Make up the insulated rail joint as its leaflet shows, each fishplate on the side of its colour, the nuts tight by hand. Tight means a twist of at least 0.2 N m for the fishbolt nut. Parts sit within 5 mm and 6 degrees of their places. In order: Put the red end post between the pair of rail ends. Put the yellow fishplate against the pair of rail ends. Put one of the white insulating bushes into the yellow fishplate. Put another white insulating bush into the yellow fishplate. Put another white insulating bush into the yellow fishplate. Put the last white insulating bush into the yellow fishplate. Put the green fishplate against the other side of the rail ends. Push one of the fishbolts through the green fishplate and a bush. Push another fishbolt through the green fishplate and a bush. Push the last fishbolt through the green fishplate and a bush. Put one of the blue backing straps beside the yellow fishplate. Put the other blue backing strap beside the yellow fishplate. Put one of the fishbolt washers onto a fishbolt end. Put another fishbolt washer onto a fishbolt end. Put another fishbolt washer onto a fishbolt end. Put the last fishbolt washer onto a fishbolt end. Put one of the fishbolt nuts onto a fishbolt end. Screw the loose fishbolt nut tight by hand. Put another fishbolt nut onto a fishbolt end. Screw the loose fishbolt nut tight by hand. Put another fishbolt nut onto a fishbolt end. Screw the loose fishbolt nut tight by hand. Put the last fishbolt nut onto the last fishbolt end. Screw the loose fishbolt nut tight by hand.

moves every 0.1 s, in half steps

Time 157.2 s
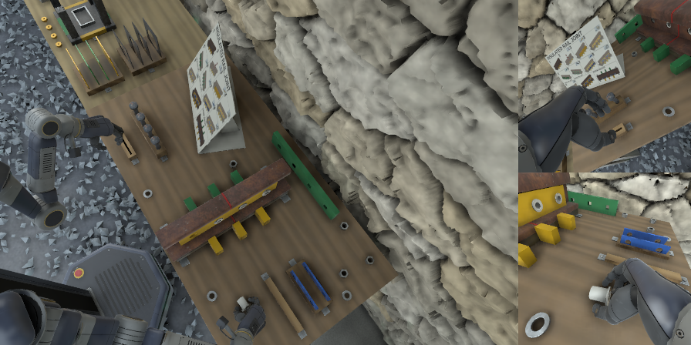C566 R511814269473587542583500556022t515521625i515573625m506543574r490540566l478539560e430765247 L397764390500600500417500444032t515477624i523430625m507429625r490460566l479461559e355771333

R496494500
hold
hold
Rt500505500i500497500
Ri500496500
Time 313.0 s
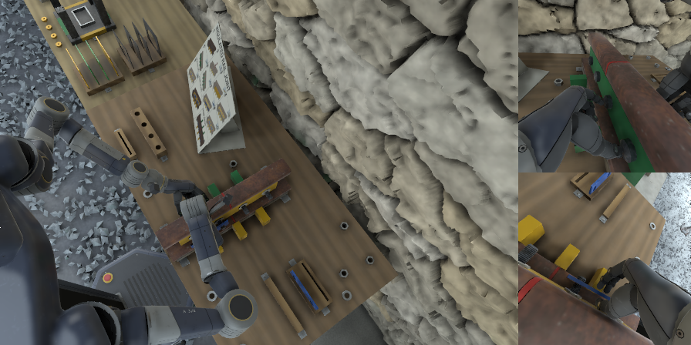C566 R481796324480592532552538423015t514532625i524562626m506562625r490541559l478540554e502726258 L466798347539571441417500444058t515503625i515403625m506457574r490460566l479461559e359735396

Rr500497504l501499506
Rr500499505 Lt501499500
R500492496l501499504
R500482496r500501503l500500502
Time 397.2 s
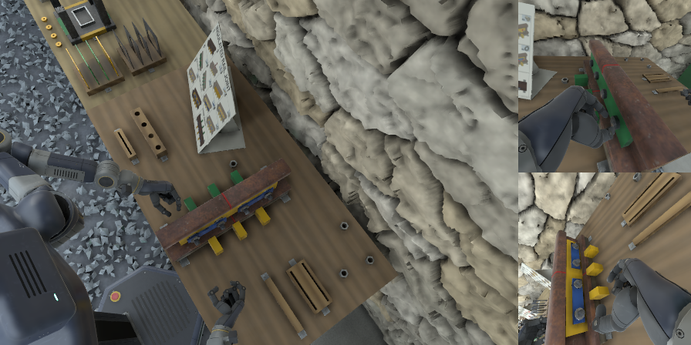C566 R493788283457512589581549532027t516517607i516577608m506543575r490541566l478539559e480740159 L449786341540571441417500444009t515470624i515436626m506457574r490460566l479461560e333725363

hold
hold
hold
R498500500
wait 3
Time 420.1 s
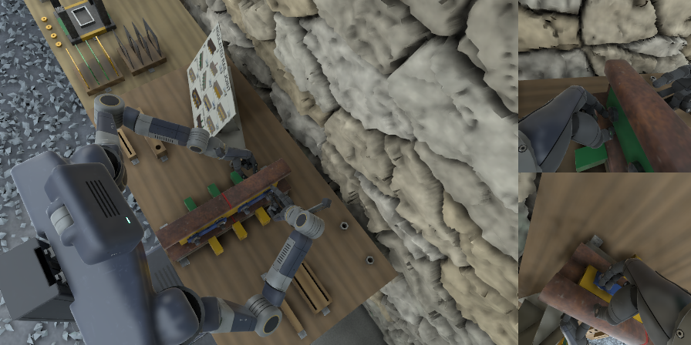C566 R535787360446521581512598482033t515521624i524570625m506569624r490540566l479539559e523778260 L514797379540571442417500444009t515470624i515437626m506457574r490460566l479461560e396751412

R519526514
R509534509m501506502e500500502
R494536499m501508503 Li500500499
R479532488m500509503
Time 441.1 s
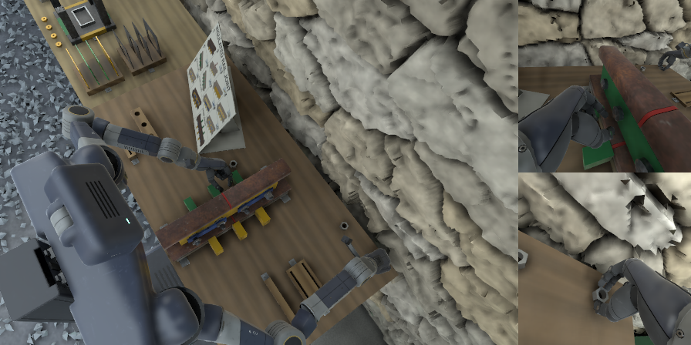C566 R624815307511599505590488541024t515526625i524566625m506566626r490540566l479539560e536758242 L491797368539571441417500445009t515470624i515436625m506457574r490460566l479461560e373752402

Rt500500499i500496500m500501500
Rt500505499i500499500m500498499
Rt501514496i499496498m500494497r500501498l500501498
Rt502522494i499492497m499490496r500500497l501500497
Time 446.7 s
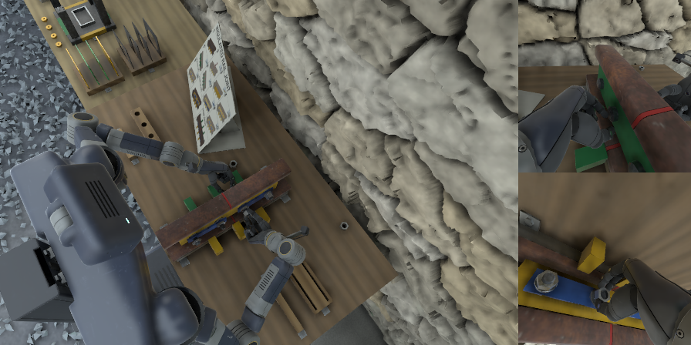C566 R514799343443507582484597480019t514529624i523563625m506565625r490543556l478542551e507788242 L493797365540571442417500444009t515470624i515436625m506457574r490460566l479461560e375758400

R498500500493500509500 Li500497501
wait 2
Rt502515496i499495499m500491497
Rt501505499i500498500m500497499
Rt500499500i500501500m500501500
Rt500498500i500502500m500502500
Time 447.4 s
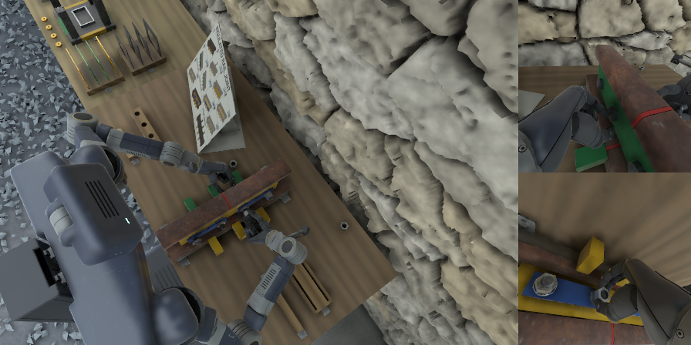C566 R514799343443508581482596478021t514528624i524563625m506566625r490543556l478542551e508787243 L493797365540571442417500444009t515470624i515436625m506457574r490460566l479461560e375758400

Rt500497500i500503500m500503500
Rt500496500i500504500m500504500
Rt500494500i500506500m500504500r500498504l500498504
Rt501496500r500499504l500499503 Li500497501
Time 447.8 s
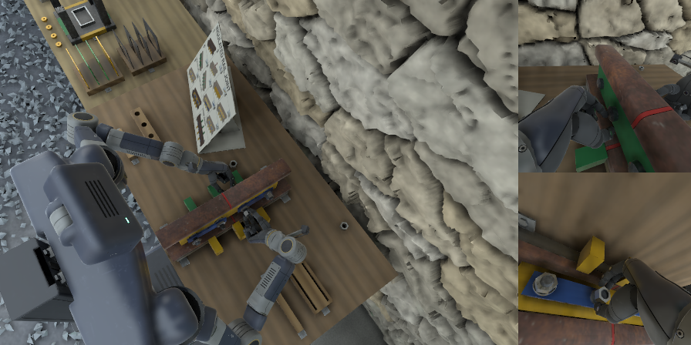C566 R514799343442508581482596478030t514524624i524568625m506571625r490542557l478541551e508787243 L493797365540571442417500444009t515470624i515436625m506457574r490460566l479461560e375758400

Ri500504500r500498507l501498505
Rl501499503
R500498498502500498500m501501500r500500503
R498496498503500490500r500500502l500500502
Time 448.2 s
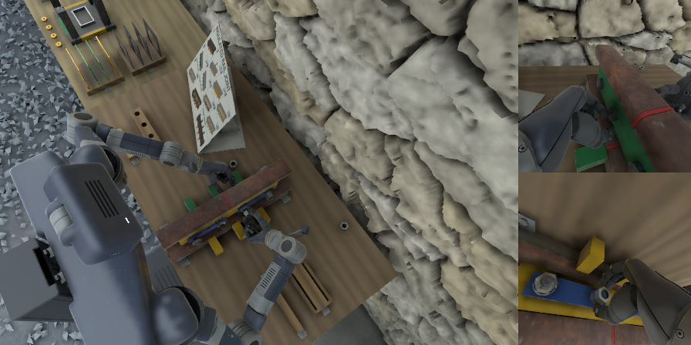C566 R514799343442508581483596478035t515522624i524572625m506572625r490540563l479539556e508787243 L493797365540571442417500444009t515470624i515436626m506457574r490460566l479461560e375758400

R494496499504498480500r500500502 Li499497501
R494496501504498476500l500500502e499500490
R496494500505500473500r500500502
R496494500505500473500l501500501 Li500497500
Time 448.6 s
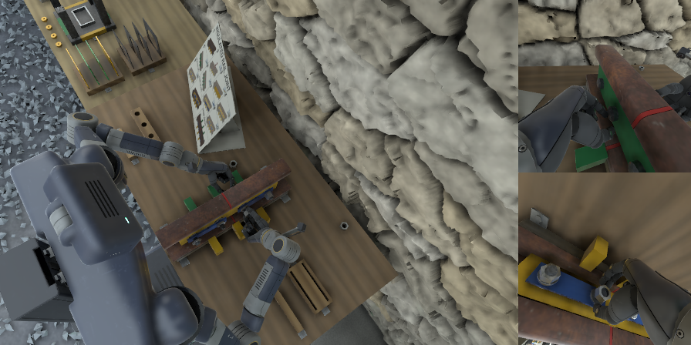C566 R513798344443515581497598480035t515522624i524572625m507573625r490540565l478539558e507788241 L493797365540571442417500444010t515470624i515435626m506457574r490460566l479461560e375758400

R492494499504500476500l501500501
R481488488503500486500
R472480481
R472472481500500500500e495500490
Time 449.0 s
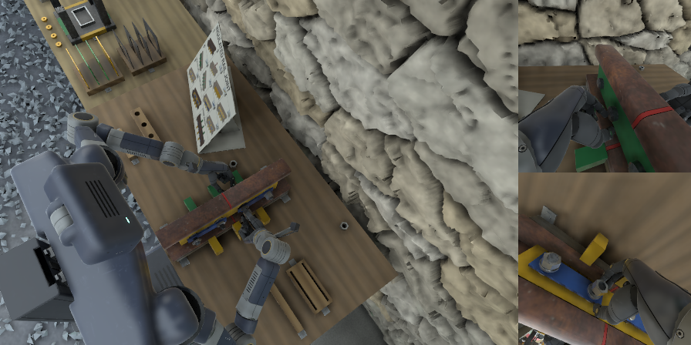C566 R509796342446520582511598483037t515522624i524575625m507573625r490541566l479539559e504789240 L493798365540571442417500444010t515470624i515435625m506457574r490460566l479461560e375758400

R483466488i500496500
R498466496i500494500 Li500498500
R513468505i500493500
R525474514i500494500 Li500499500
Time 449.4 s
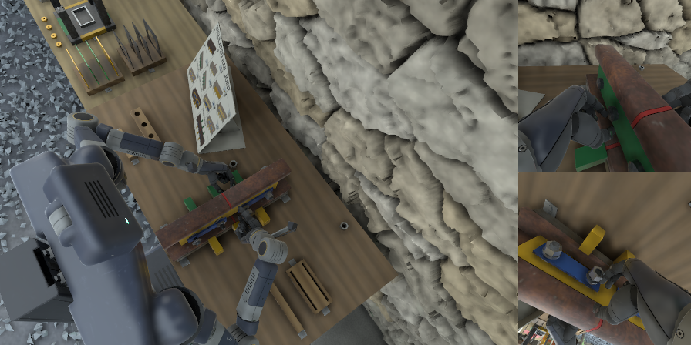C566 R507789341446521581511598482036t515521624i523573626m507573625r490541566l479539559e508787240 L493797365540571442417500444010t515470624i515434625m506457574r490460566l479461560e375758400

R536484523
R539498524i501500500
R537510525i501502500m500501500
R530524523i500503500 Li500499501
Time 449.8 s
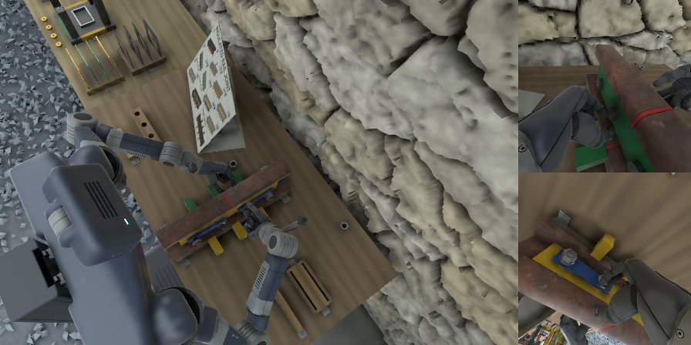C566 R515787345446521581511598482030t515521624i524569625m505566623r490541566l479539559e515783243 L493797365540571442417500444010t515470624i515435625m506457574r490460566l479461560e375758400

R516534517i500503500m501509503
R499538506m501511504e485512495
R481536494m501512504
R470526483m500508502
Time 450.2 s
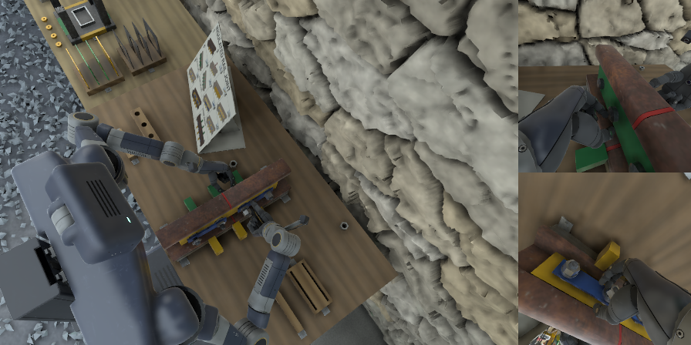C566 R517794347446521582512598483036t515522624i524572625m508574626r490541566l479539559e512785243 L493798366540571442417500444009t515470624i515436626m506457574r490460566l479461560e375758400

R461516476
R461502474
R465490475m499496499
R472480481m499495498
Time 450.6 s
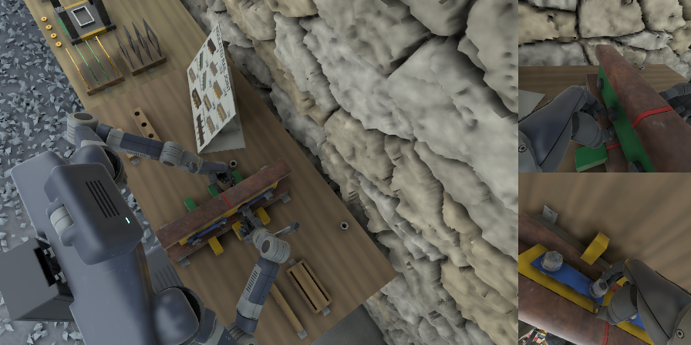C566 R510796343446521582511598483040t515522624i525576626m507578627r490541566l479539559e504789240 L493798366540571442417500444010t515470624i515435626m506457574r490460566l479461560e375758400

R482470486i499494499
R498466496i499492499m500498499
R513466505i499491499e539478506
R528474515i500493499e545474510 Li500500499
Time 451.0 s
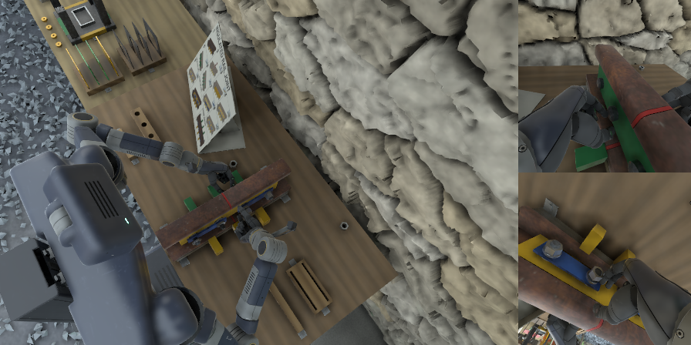C566 R507789342446521581511598482036t515521624i523572625m506573625r490541566l479539559e508787240 L493797365540571442417500444010t515470624i515435626m506457574r490460566l479461560e375758400

R536486521e542476514
R539498524
R535510525i501502500
R526524522i501504501m501504502
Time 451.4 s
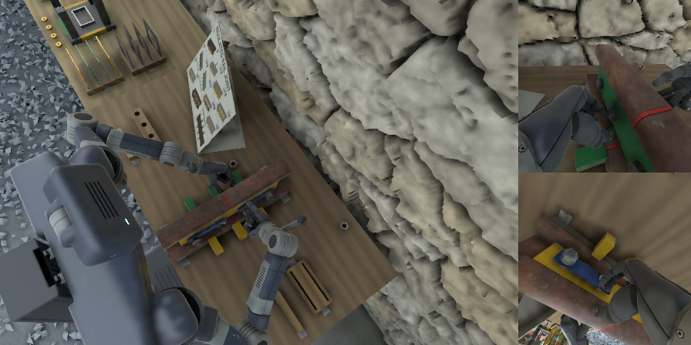C566 R515787346446521581511598482030t515521624i523568625m505566623r490541566l479539559e515783243 L493798365540571442417500444010t515470624i515435625m506457574r490460566l479461560e375758400

R516534517m502508503 Li500501500
R499538506m501511504 Li500501501
R481536494m501512504
R470526483m500509503
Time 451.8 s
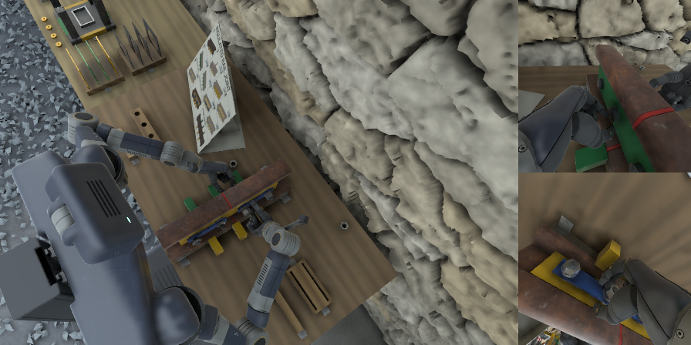C566 R517793348446521582511598483035t515522624i524572625m507572625r490541566l479539559e512785243 L493798366540571442417500444009t515470624i515436625m506457574r490460566l479461560e375758400

R461516476
R461502474m499499500e468514483
R467490475m499496499
R472478481i499497499m499495498 L501498494
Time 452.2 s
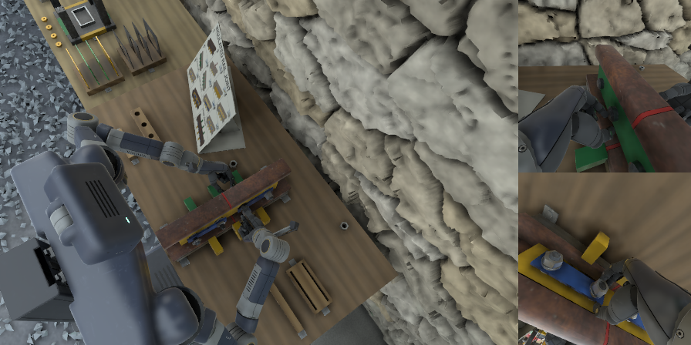C566 R509795343446521582511598483040t515521624i525577626m507577627r490541566l479539559e504789240 L493798366540571442417500444009t515470624i515436626m506457574r490460566l479461560e375758400

R481470486i498495499
R498464496i498492499m500498499
R513466505i499492499m500499500
R525476514i500493499 Li501500499
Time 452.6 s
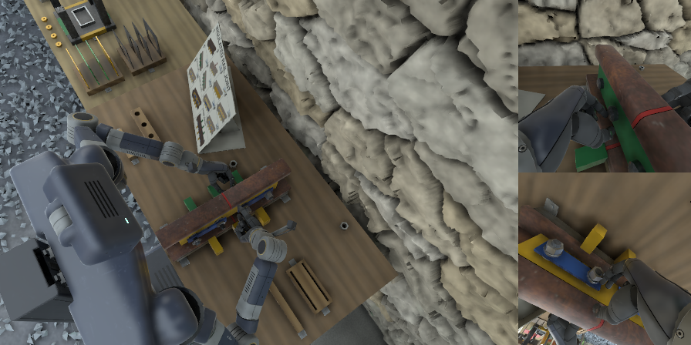C566 R507789342446521581511598483036t515521624i522572625m506573625r490541566l479539559e507788241 L493797365540571442417500444010t515470624i515435626m506457574r490460566l479461560e375758400

R536486521i501496499
R539498524i501500500
R535510525i501502501 Li500501500
R528522521i501504501
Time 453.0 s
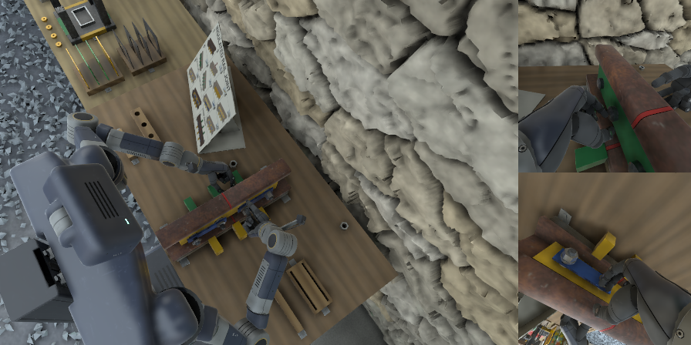C566 R514787346446521581511598482030t515521624i523569625m505566623r490541566l479539559e514784244 L493797365540571442417500444010t515470624i515435625m506457574r490460566l479461560e375758400

R516534517m502508502e500502502
R499538506m501510503
R481536494i500501500m501512503
R470526483m500509502
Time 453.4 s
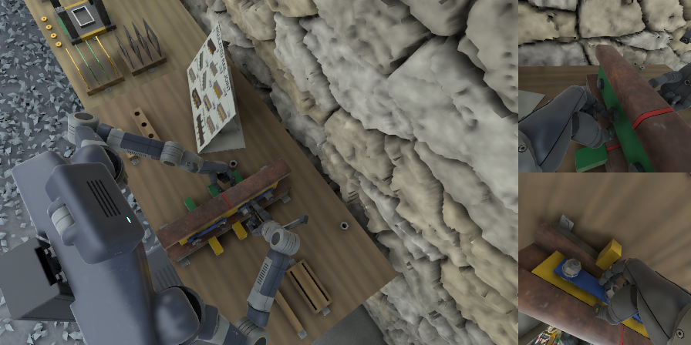C566 R516794348446521582511598483035t515522624i524572625m508573626r490541566l479539559e512785244 L493798366540571442417500444009t515470624i515436625m506457574r490460566l479461560e375758400

R463516475
R476508482m499500500
R493502493m499496499
Rm499495499
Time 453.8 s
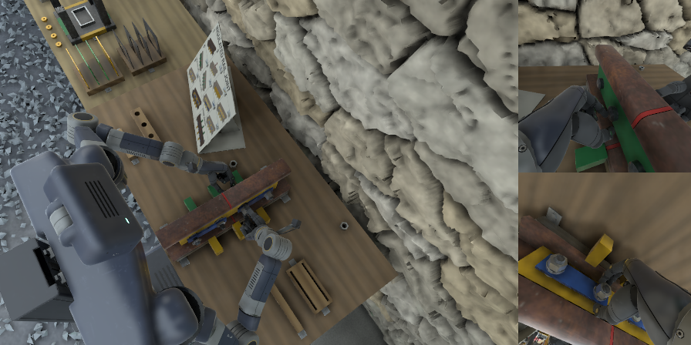C566 R511796345446521582511598483038t515521624i524573625m507577626r490541566l479539559e507788242 L493797365540571442417500444010t515470624i515435625m506457574r490460566l479461560e375758400

Rm499495499
Ri499499500
Rm500499500
R500500496
Rm500499500 Li500501501
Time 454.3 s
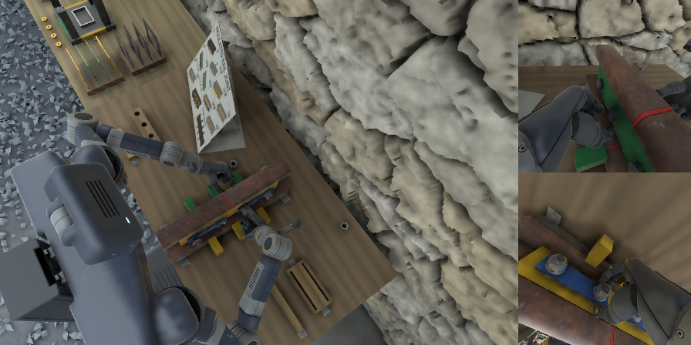C566 R511797345446521582511598483036t515521624i524573625m506573625r490541566l479539559e507788242 L493797366540571442417500444009t515470624i515436625m506457574r490460566l479461560e375758400

hold
R500498496i500498500
hold
hold
R486492485 Li501500499
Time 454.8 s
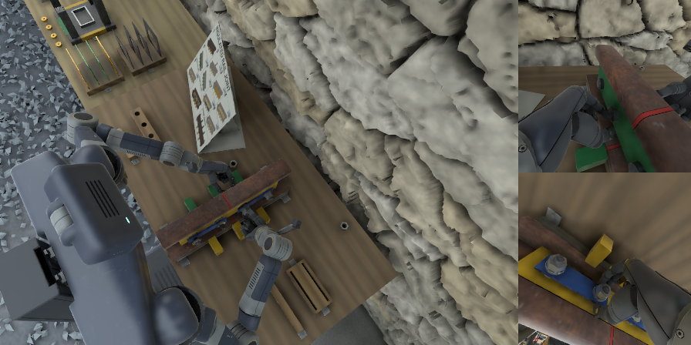C566 R511797345446521582511598483036t515521624i524572626m506573625r490541566l479539559e507788242 L493797366540571442417500444009t515470624i515436626m506457574r490460566l479461560e375758400

R472486477
R472476479i499497499
R481468486i499494499e507494493
R497464494i499491498
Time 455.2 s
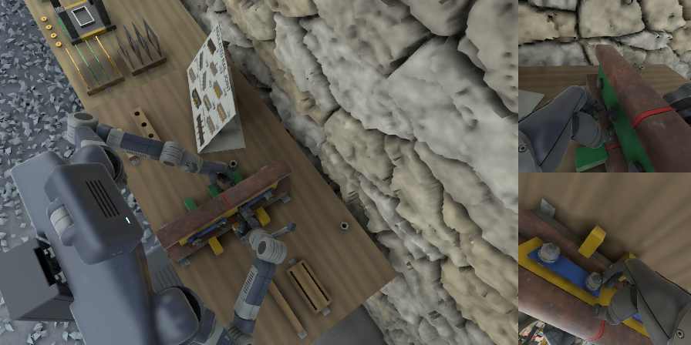C566 R506792342446521582511598483038t515521624i524577626m506572625r490541566l479539559e504789240 L493797365540571442417500444009t515470624i515436625m506457574r490460566l479461560e375758400

R513466505
R528476515i500494499
R534486521
R536498523i501501501 Li500501500
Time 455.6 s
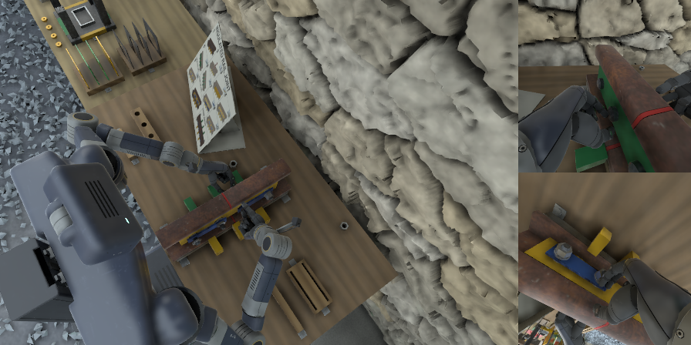C566 R511787345446521581511598482033t515521624i523568624m506572625r490541566l479539559e512785243 L493797366540571442417500444009t515470624i515436625m506457574r490460566l479461560e375758400

R534508521i501503501
R528522517i500504501 Li500499500
R516532515m502508502
R498536504m502510503
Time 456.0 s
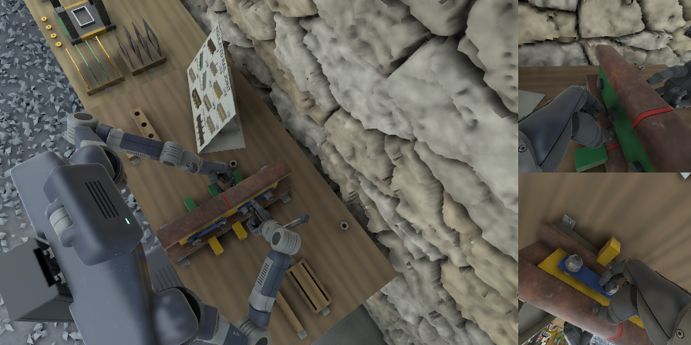C566 R517789348446521582511598483031t515522624i524571625m506565623r490541566l479539559e514784245 L493797366540571442417500444009t515470624i515436625m506457574r490460566l479461560e375758400

R483536494m501511503e475516488
R468528483m500511503e468518483 Li500499501
R457518474
R457502472
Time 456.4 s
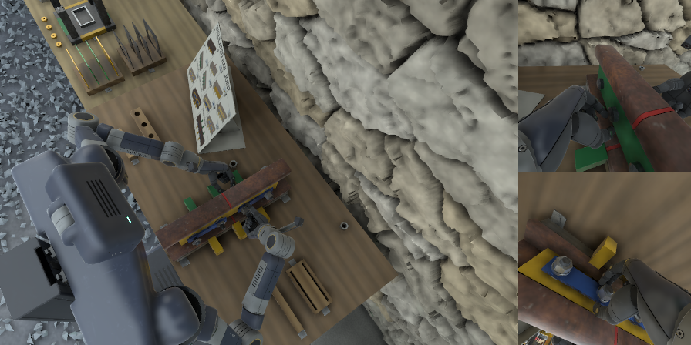C566 R513796347446521581511598483038t515522624i523572626m508577626r490541566l479539559e508788242 L493797366540571442417500444009t515470624i515437625m506457574r490460566l479461560e375758400

R463490475m499497499
R472478481m499495499
R481472486i500494499
R487476489i500492498
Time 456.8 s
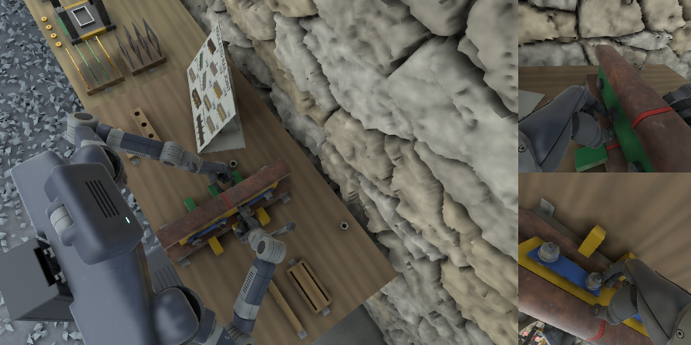C566 R506793342446521582511598483040t515521624i524579626m506574626r490541566l479539559e503790240 L493797365540571442417500444009t515470624i515436626m506457574r490460566l479461560e375758400

R491486493i500489498 Li500499500
R502514498i500496499
R515538507i500501501
R528536515i500503501e512496503
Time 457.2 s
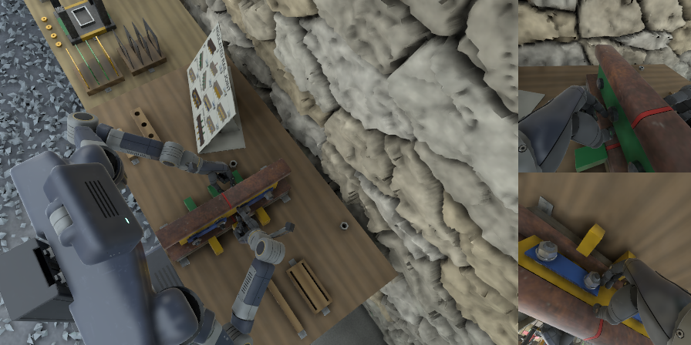C566 R506795342446520581511598483033t515521624i523568624m506572625r490541566l479539559e502790240 L493797365540571442417500444010t515470624i515435625m506457574r490460566l479461560e375758400

R538524522i501505501m500501500
R532518519 Li500501500
R513504507
R500498498
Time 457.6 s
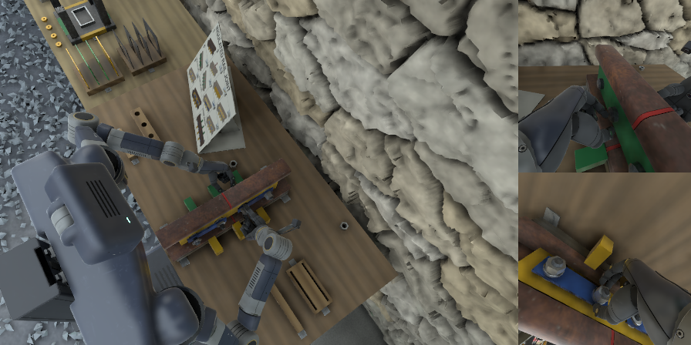C566 R512798346446521581511598482035t515522624i524573625m506572625r490541566l479539559e506789242 L493797366540571442417500444009t515470624i515437625m506457574r490460566l479461560e375758400

Ri500499500
hold
hold
R509502485509500505500
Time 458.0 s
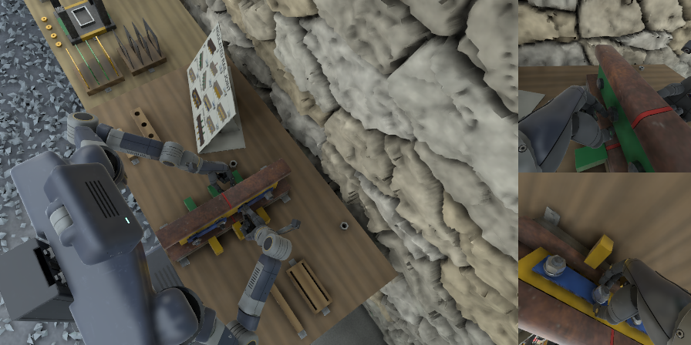C566 R511798345446521582511598483035t515522624i524572625m506572625r490541566l479539559e506789242 L493797365540571442417500444009t515470624i515435626m506457574r490460566l479461560e375758400

R514504475517500506500
R508504479527500485500
R499500494531500465500
R492498505519500472500e448516499
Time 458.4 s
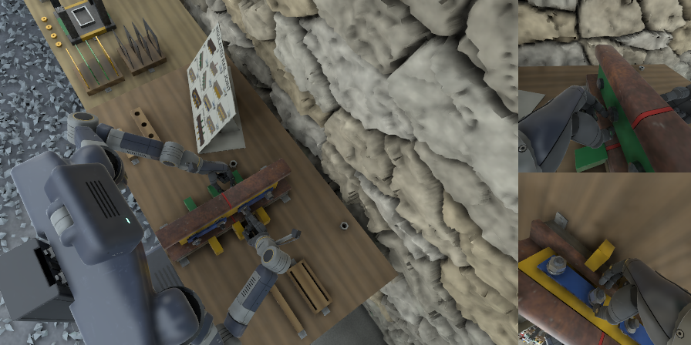C566 R513798342447511584521598500035t515522624i524572625m506572625r490541566l479539559e491795239 L493797365540571442417500444009t515470624i515435626m506457574r490460566l479461560e375758400

R491498509
R497500506500500498500 Li500501500
hold
hold
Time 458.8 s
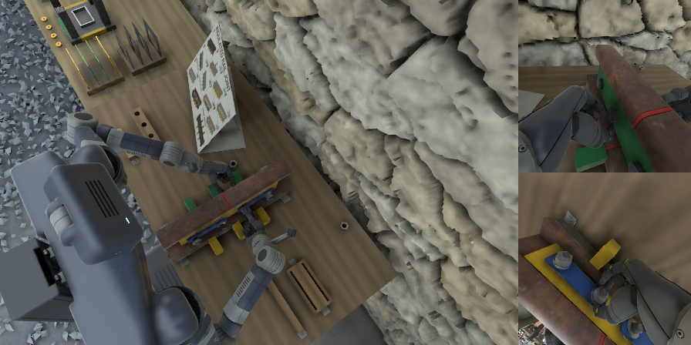C566 R512798344448512584526596503035t515522624i524572625m506572625r490541566l479539559e490795239 L493797366540571442417500444009t515470624i515436626m506457574r490460566l479461560e375758400

hold
Rt500505500i500495500m500495500
hold
Ri500495500m500495500
Rt500504500i500495500m500495500 Li500500499
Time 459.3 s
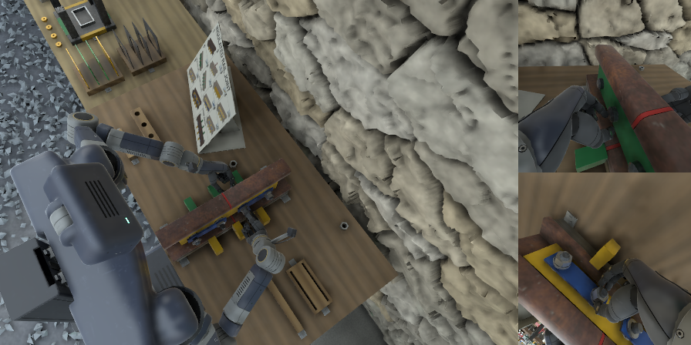C566 R512798344448512584526596502026t515526624i524567625m506567626r490541566l479539559e490795239 L493797366540571442417500444009t515470624i515436626m506457574r490460566l479461560e375758400

Rt500504500i500498500m500495500
Rt500500499m500499500
Rt501516495i498492497m500492496r500500498l500500499 Li500501500
Rt503532488i497484495m499485493r500500497l500500497
Rt505541480i497478491m499479489
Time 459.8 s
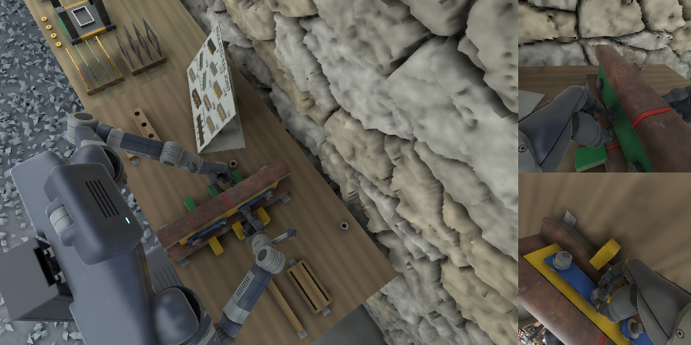C566 R512798344448512584526596502021t515529624i523566625m506565625r490541564l479539557e490795239 L493797365540571442417500444009t515470624i515436625m506457574r490460566l479461560e375758400

Rm499480490r500500497l501501497
R500500496491500513500i497477492m499479490r500500497
R502502498476500539500t504533486i497481494m499482492l501501498
R506502499463500556500t505529488i497482494m500487494r500500497l500500498
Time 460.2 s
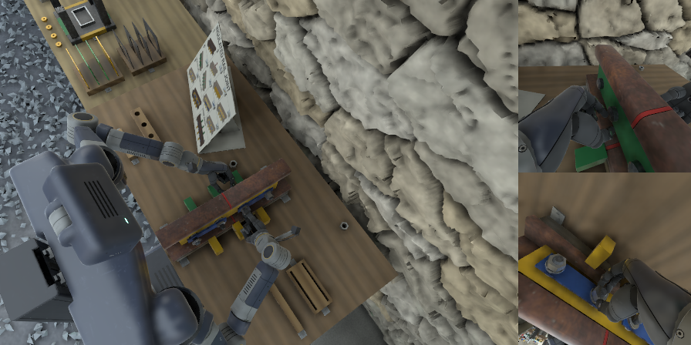C566 R512798344445511583507599491017t512531623i525564625m506562624r490540561l479540555e497792240 L493797365540571442417500444010t515470624i515435625m506457574r490460566l479461560e375758400

R506502499460500560500t507533485i496481493m500486494l500500498e591460525
R504502500458500560500t509537482i496480492m499484492r500501497l500500498
R504502500458500560500t511539480i496479491m499483491r500501497l500501498 Li500501501
R504502500458500560500
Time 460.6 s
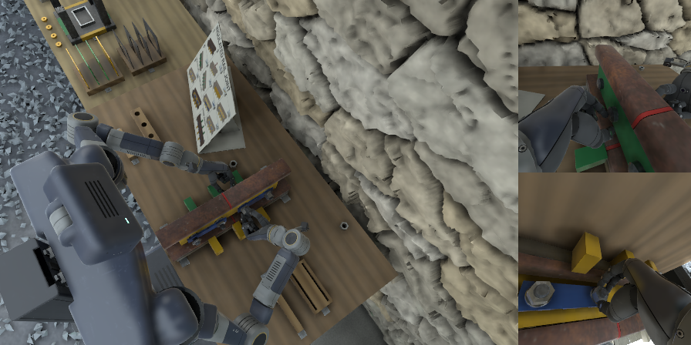C566 R512798344440510579464585462016t510531623i525563625m506562624r490541558l478541552e514785247 L493797366540571442417500444009t515470624i515436626m506457574r490460566l479461560e375758400

R504502498458500560500m499483492r500501498l500501499
R504502498469500547500t513539481i495480492
R504502498484500522500
Rt515539480i495479491r500501499
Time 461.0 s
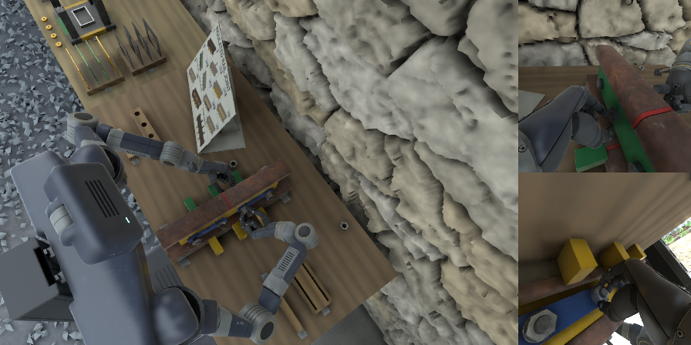C566 R512798345437508578444564448016t509531623i524564625m504561624r490542556l478542551e519781254 L493797366540571442417500444009t515470624i515437626m506457574r490460566l479461560e375758400

Li501499499
hold
Rt507521492i499488496m501492496
Rt499500500i501499500m500501500
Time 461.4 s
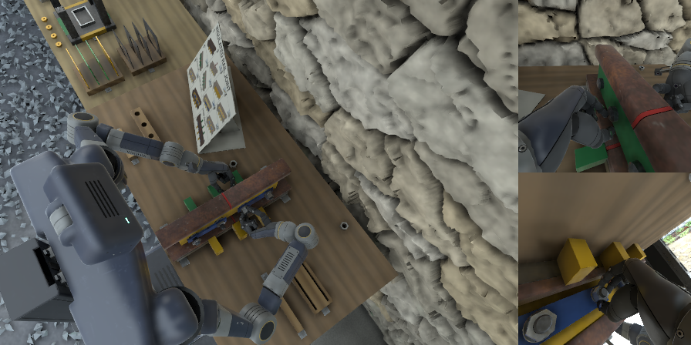C566 R512798345437508578444564448017t511531623i524564625m504561624r490543556l478542551e519781254 L493797365540571442417500444010t515470624i515435625m506457574r490460566l479461560e375758400

Rt499499500i500501500m500502500
Rt499498500i499502500m500503500 Li500501500
Rt500498500i499503500m500503500
Rt502492500i500508500m500508500r500498502l500499501
